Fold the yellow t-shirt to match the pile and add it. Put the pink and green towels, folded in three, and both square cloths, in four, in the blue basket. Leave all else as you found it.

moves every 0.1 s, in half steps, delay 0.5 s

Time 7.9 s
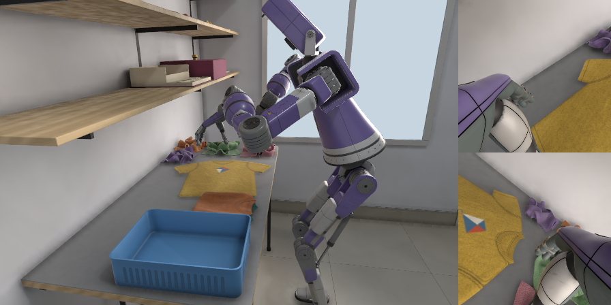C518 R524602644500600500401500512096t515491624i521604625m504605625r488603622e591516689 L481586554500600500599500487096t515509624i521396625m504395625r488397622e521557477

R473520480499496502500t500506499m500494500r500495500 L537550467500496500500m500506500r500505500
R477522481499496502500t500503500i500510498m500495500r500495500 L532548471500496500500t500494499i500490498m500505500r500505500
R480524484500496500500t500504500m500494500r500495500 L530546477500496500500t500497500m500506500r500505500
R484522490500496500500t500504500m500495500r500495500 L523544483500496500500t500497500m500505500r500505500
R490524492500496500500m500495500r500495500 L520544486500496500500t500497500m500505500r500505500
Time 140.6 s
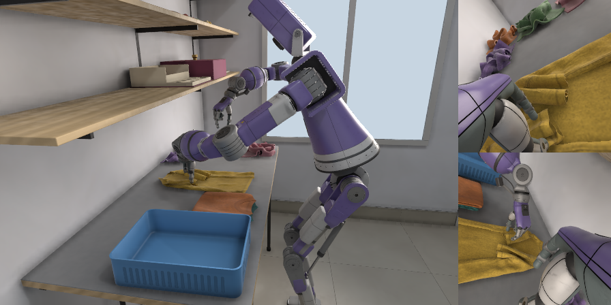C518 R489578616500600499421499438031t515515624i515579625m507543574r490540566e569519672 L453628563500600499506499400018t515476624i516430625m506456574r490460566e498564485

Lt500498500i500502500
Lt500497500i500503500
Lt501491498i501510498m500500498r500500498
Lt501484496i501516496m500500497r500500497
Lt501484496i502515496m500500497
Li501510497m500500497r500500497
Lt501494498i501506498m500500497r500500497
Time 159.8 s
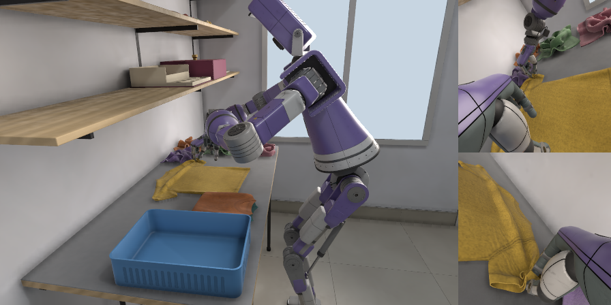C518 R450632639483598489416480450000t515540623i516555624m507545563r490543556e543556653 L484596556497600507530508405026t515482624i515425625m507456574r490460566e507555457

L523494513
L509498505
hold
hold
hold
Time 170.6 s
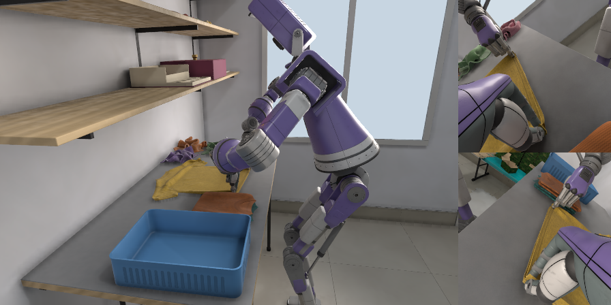C518 R520630603500600500471500404000t516539623i517555624m507545563r490543556e568540669 L501631535499600500471499404000t516460623i516445624m507455563r490457556e517558448

R534500495 L531500490501500498500
R532500492 L531500490
R535500491 L532502488
R535502491 L534502489
R532502492 L532500488
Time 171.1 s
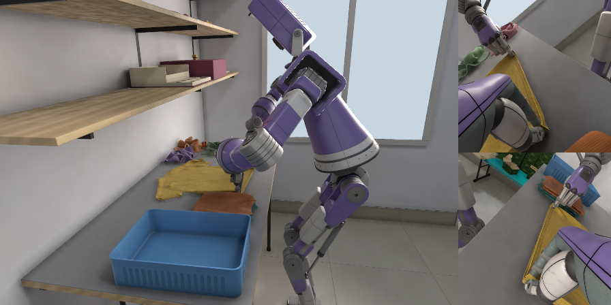C518 R526630602500600500471500404000t516539623i517555624m507545563r490543556e572539670 L506630532499600500471499404000t516460623i516445624m507455563r490457556e520557445

R532500494 L531500490
R530500494 L529500491
R526500492 L526500492
R523500495 L522500493
R518500496 L517500493
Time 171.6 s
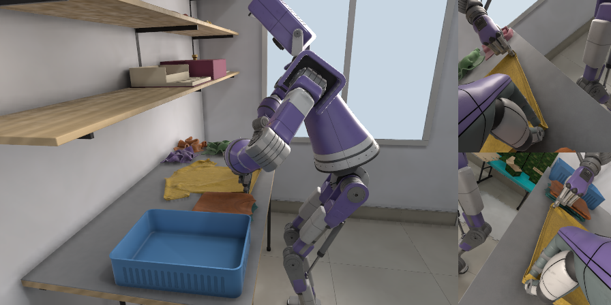C518 R535630600500600500471500404000t516539623i517555624m507545563r490543556e577538671 L515630530500600500471500404000t516460623i516445624m507455563r490457556e524556441

R513500498 L513500494
hold
R502500501
hold
hold
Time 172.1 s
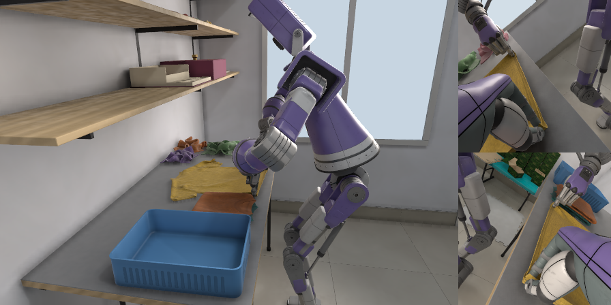C518 R542630598500600500471500404000t516539623i517555624m507545563r490543556e580538671 L522630528500600500471500404000t516460623i516445624m507455563r490457556e528555438

hold
R500500500 Lt501490497i502511496m500500501r500500502
L500502500t500499499i500503499m500500504r500501505
Lt499508501i499494501m499500507r500503509
L500504500t499507501i499496501m499501509
Lt500512502i499490501r500501505
Lt500509501i499492500m500501504
Li499492500m500500502
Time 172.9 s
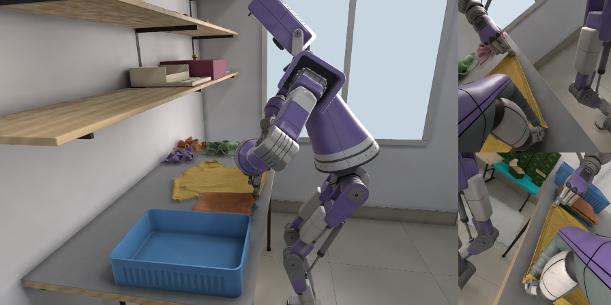C518 R543630598500600500471500404000t516539623i517555624m507545563r490543556e581538671 L523630527500600500471500404000t516460623i516444624m507455564r490457557e528554438

Li500496500r500500501
hold
hold
hold
Lt500501500i499499500
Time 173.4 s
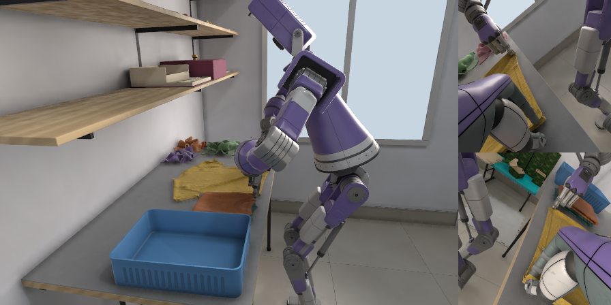C518 R543630598500600500471500404000t516539623i517554624m507545563r490543556e581538671 L523631527500600500471500404011t515472624i515435625m506457574r490460565e528555438

L500488500
L498472499t500502500
L497458501t500502500i500498500
L497454501500498500500e493476491
Re494498500 L497452501t500502500i500497500
L497452501
L492456504500494500500t500502500
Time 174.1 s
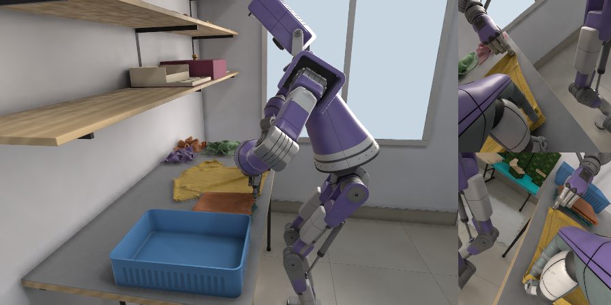C518 R543630598500600500471500404000t516539623i517554624m507545563r490543556e581538671 L523629527500600500471500404015t515474624i515432625m506456574r490460566e528553438

L489458507500486500500i500499500
L485456514500480500500
L478458520500478500500t500501500i500499500
L473458529501478498500
L467456533500478500500
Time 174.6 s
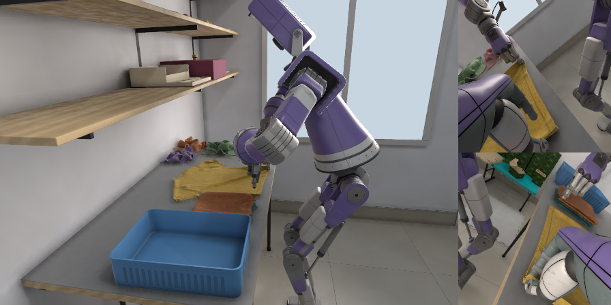C518 R543630598500600500471500404000t516539623i517554624m507545563r490543556e580537671 L522617527500600500472500404019t515477624i515429625m506456574r490460566e527548436

L464456536500480500500
L462458540500480500500t501501500i500499500
L459460543500478500500
L456460546500478500500
L453460547502478501500t500501500
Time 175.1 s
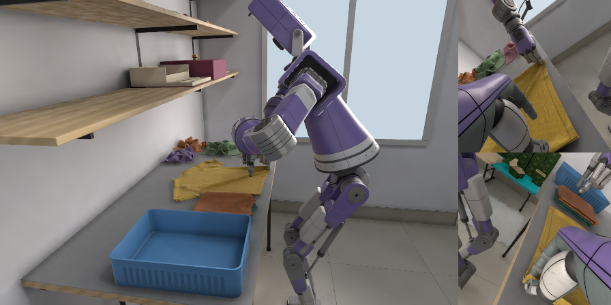C518 R543630598500600500471500404000t516539623i517554624m507545563r490543556e580537671 L516605533500600500490500400021t515478624i515428625m506456574r490460566e523547437

L456462546502480501500
L456462546500480500500
L456464546499480502500i500499500
L459466545499478502500
L462470542500478500500t500501500e464494547
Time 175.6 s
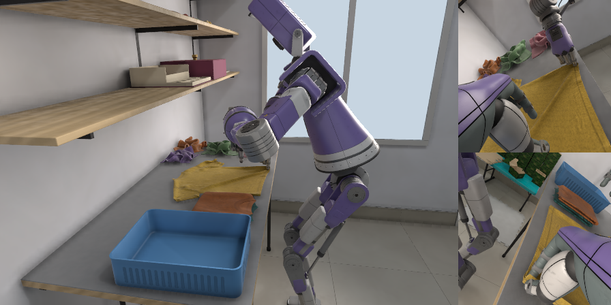C518 R543630598500600500471500404000t516539623i517554624m507545563r490543556e580537671 L506594544501600500510500400022t515479624i515427625m506456574r490460566e513551447

L464472536500478500500
L467474533500480500500
L473478529500480500500
L479480524501480503500
L486488514501486503500
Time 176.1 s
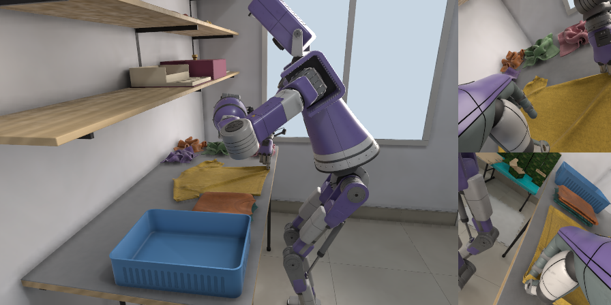C518 R543630598500600500471500404000t516539623i517554624m507545563r490543556e580537671 L495585555500600500527500404023t515480624i515426625m506456574r490460566e504552458

L494496504500494500500
L500500500
hold
hold
hold
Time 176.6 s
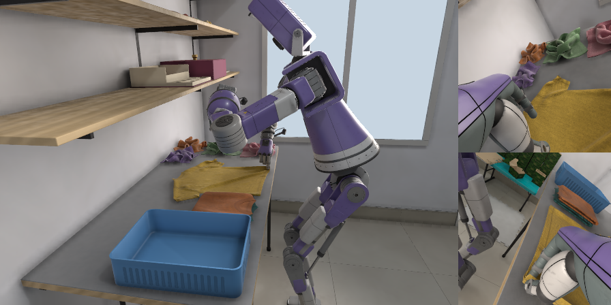C518 R543630598500600500471500404000t516539623i517554624m507545563r490543556e580537671 L487578564500600500546500411024t515480624i515426625m506456574r490460566e497551470

L496514524502500501500
L493528550505498504500t500499500
L490538569505498504500i500501500
L489540579505498504500i499500500
L488542587505498504500t500495499i500505499m500500499r500500499
L487546591505498504500t500499500i500501500m501500500r500500499
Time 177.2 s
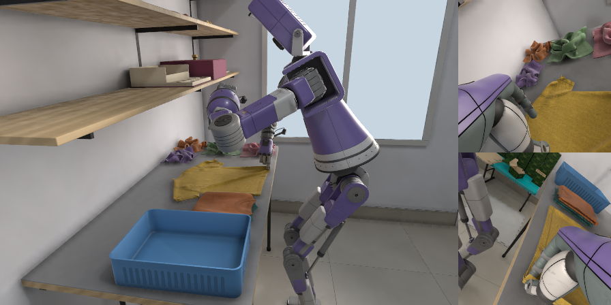C518 R543630598500600500471500404000t516539623i517554624m507545563r490543556e580537671 L486578564500600500548500412024t515480624i515426625m506456574r490460566e496552471

L487550597508498503500t500495499i500504499m500500499
L487550597507498505500t500501501i500499501m500500501r500500501e507522581
L486552599507498505500t500497500i500503500m499500500r500500501e511518582
L487552595507498505500t500502500i500499500m500500501
L487552589t500501500
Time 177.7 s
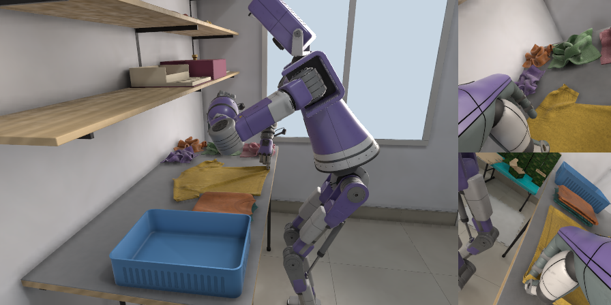C518 R543630598500600500471500404000t516539623i517554624m507545563r490543556e580537671 L483589584497600504549505413020t515477624i515428625m506456574r490460566e495560490

L487552584505498504500i500499500
L486550574507498505500
L488552564507498505500t500499500i500501500e518502557
L488548551507498505500t500497500i500502500m500500499r500500499e509490546
L487544538t501491499i501507499m500500498r500500498e506488536
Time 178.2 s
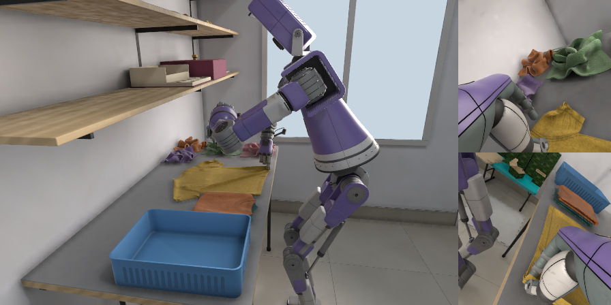C518 R543630598500600500471500404000t516539623i517554624m507545563r490543556e580537671 L479603610495599509550510414018t515476624i515429625m506457574r490460566e499565512

L489544526t500498500i500501500m499500500r500500499e507486534
L489544519497500497500t499503500m500500501r500500501
L488540515493500495500i499497501
L492542512493498495500
L495536509493500495500t500501500
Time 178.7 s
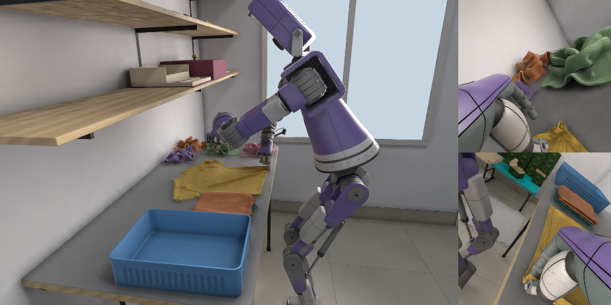C518 R543630598500600500471500404000t516539623i517554624m507545563r490543556e580537671 L476616628491599513551516415017t515476624i515430625m506457574r490460566e503565527

L495528507493500495500e513486534
L497520503494500498500
L497514501
L500512500
L500510500
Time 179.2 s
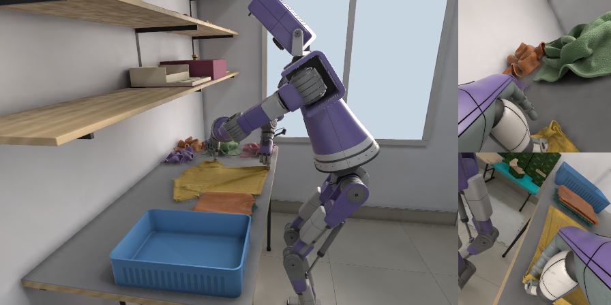C518 R543630598500600500471500404000t516539623i517554624m507545563r490543556e580537671 L473627632495599509552511415019t515477624i515429626m506457574r490460566e508563537

L500508500
L500506500
hold
hold
Lt501498501i500503500
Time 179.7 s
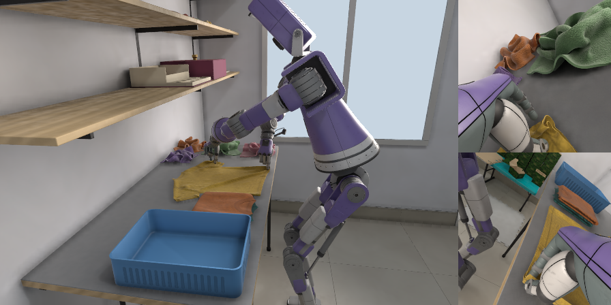C518 R543630598500600500471500404000t516539623i517554624m507545563r490543556e580537671 L473632632496600506551507415019t515477624i515429626m506457574r490460566e510562542

Lt501497500i501504499r500500499
Lt501491499i501510498m500500498r500500498
Lt501498500i500502500m499500500r500500499
Lt501493499i500505499m500500499r500500499
Lt501487497i501509498m500500497r500500497
Lt502483495i502515495
Lt501485496m500500497r500500497
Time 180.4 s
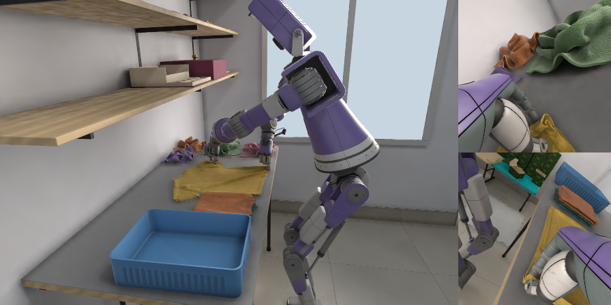C518 R543630598500600500471500404000t516539623i517554624m507545563r490543556e580537671 L473632632496600506551507414017t515476624i516433625m506457574r490460566e510561542

Li501507498m500500497r500500497
Lm500500497
Lt501492498i501507498m500500497r500499497
L500502500t501491497i501508497m500500497r500499497
Lt501490497i501509497m500500497
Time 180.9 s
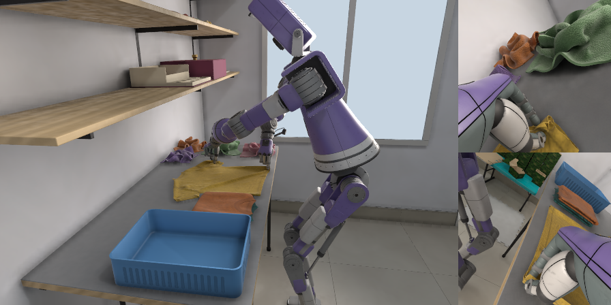C518 R543630598500600500471500404000t516539623i517554624m507545563r490543556e580537671 L473633632496600506551507415000t516462621i517446622m506457571r490460562e510562542

Lm500500497r500499498
Li502510497m500499498
Lt501489497m500499498r500499499
Li502511496r500499499
Lt501488496m500499499
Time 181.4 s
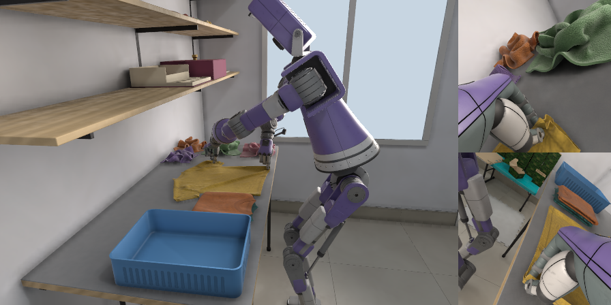C518 R543630598500600500471500404000t516539623i517554624m507545563r490543556e580537671 L473633632496600506551507415000t516462622i517446623m507456566r490459557e510562542

Li501512496
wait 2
Lt501487495i502513495
hold
L500500500
R500496500502500501500 L499490497502500501500
R500492500504500499500 L499478497504502501500
R499490497507500498500 L498470493506504502500t501486495
R499488496507500498500 L499466491506504502500
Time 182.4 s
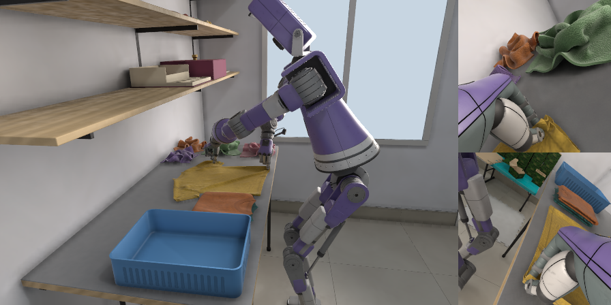C518 R543630598500600500471500404000t516539623i517554624m507545563r490543556e580537671 L473633633496600506551507415000t515461623i517447624m507455563r490457556e510562542

R498486493507500498500 L497462486506504502500
R498486493507500498500 L497460484506506502500
R497486490508500496500 L495460477508506503500
R498486489508500496500 L494458470508506503500
R497486484508500496500 L492458463508506503500e470490441
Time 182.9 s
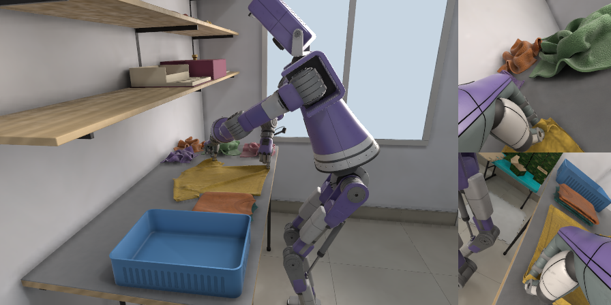C518 R543628598501600504471504404000t516539623i517554624m507545563r490543556e580537671 L473627631495599510550511414000t515461623i516447624m507455563r490457556e506562536

R496486482510500497500 L491460459509506503500e471488439
R494488481509498499500 L490464452510508501500
R495490479509500499500 L487470447508508501500
R495490477510500497500 L485474441508506503500
R494492475510500497500 L486478438509506503500
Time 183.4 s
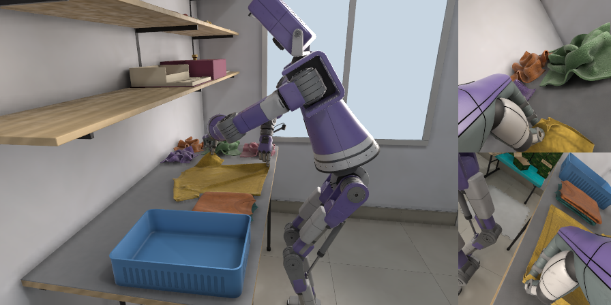C518 R543624595503599511471511405000t516539623i517554624m507545563r490543556e577539671 L471616625493598516545518412000t515461623i516446624m507455563r490457556e499560523

R493494472510500497500 L486484431509508503500
R493498472510500495500 L485490429509508503500
R493500472510500497500 L484496431509508503500
R493502472510500497500 L484504431509508503500e500482428
R495504473510500497500 L484510433509508503500e502478435
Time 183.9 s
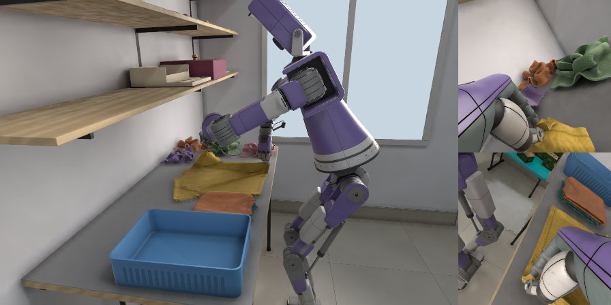C518 R541622590505598519472520406000t516539623i517554624m507545563r490543556e569544669 L468608611491596525539527412000t515461623i516446624m507455563r490457556e494558504

R494506476510500497500 L485516435510506501500e503478444
R494508476510500497500 L487522440510506501500
R494512476510500497500 L490530445508508503500
R495512479509500499500 L490534452508508503500
R495512483509500499500e467516473 L490534456508506503500
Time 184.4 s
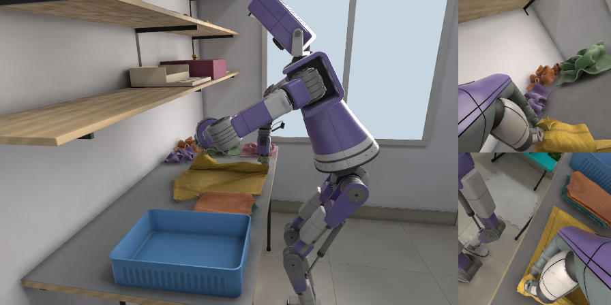C518 R540622583508596528472529409000t516539623i517554624m507545563r490543556e557552662 L464607592489593534531536412000t515461623i516446624m507455563r490457556e494555484

R497514486508500496500 L489536460508504503500
R497514486508500496500 L492538468508506503500
R498514489507500498500 L496538475508506503500
R498514493507500498500 L498536482506506502500
R499514496507500498500 L498536487506506502500
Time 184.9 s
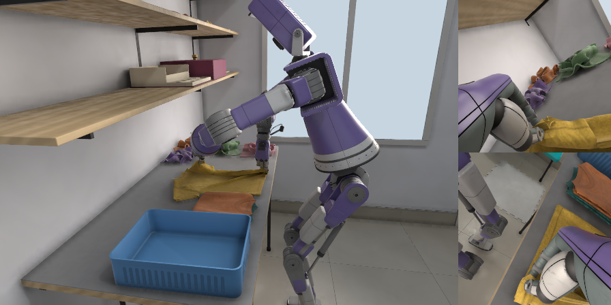C518 R538624577510593536473538411000t516539623i517554624m507545563r490543556e547558655 L461615578489590542525544413000t515461623i516446624m507455563r490457556e492545476

R499512496505500498500 L499534491506504502500
R499512497504500499500 L500532494506504502500
R501510498504500499500 L498526495
R501506498 L498516499502502501500
L500506500
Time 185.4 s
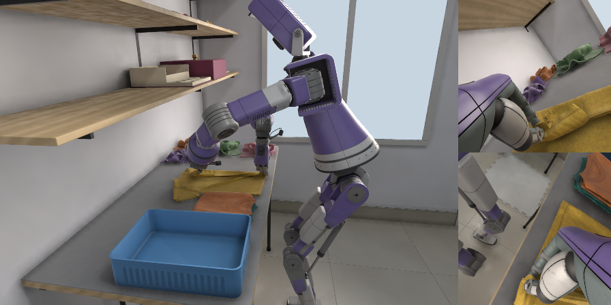C518 R538628575513590542474544414000t516539623i517554624m507545563r490543556e542561649 L459624572490587549519550415000t515461623i516446624m507455563r490457556e491545480

hold
hold
hold
hold
R500498500
